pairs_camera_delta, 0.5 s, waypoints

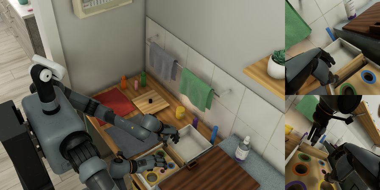R 71 350 1439, 55 45 70, 80 -52 -29, 58, tips 17 10 124, 27 84 125, 6 84 125, -16 84 121. L 148 250 1533, 8 78 63, -87 36 -34, 36, tips 17 -20 124, 26 -73 125, 6 -73 125, -15 -73 121. Base. Camera 1354, 0 -72 -70

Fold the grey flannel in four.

R: position x=-12 y=-12 z=+11 rotation rx=-3.6 ry=-7.3 rz=-0.4 grip=-1 thumb thumb_x=+0 thumb_y=+0 thumb_z=+0 index index_x=+0 index_y=-1 index_z=+0 middle middle_x=+0 middle_y=+0 middle_z=-1 ring ring_x=+0 ring_y=+0 ring_z=+0 | L: position x=-33 y=-36 z=+24 rotation rx=+1.0 ry=-1.3 rz=-0.5 grip=+18 thumb thumb_x=+0 thumb_y=+11 thumb_z=+0 index index_x=+1 index_y=-11 index_z=+0 middle middle_x=+0 middle_y=-11 middle_z=+0 ring ring_x=-1 ring_y=-11 ring_z=+0 | base forward=+0 left=+0 turn_left=+0.0
